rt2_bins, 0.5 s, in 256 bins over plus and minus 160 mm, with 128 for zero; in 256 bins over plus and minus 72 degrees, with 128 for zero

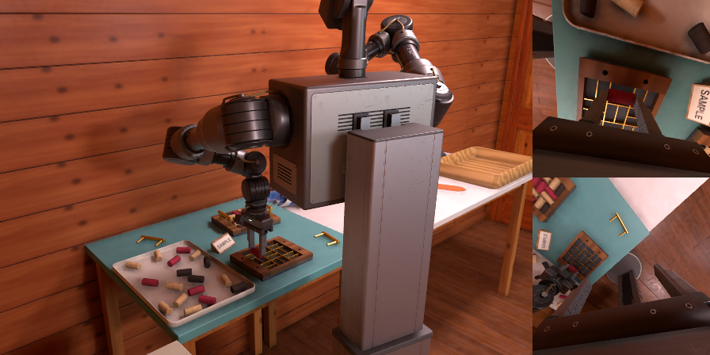R 380 -181 352, 0 0 -100, -27 -96 0, 110. L 400 98 69, 0 0 -100, 97 25 0, 47. Base. Camera -851 641 766, 86 -40 -32, -43 -90 -1

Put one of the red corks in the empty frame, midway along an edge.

0 128 128 128 128 128 128 0 129 129 123 128 128 128 169 128 128 128
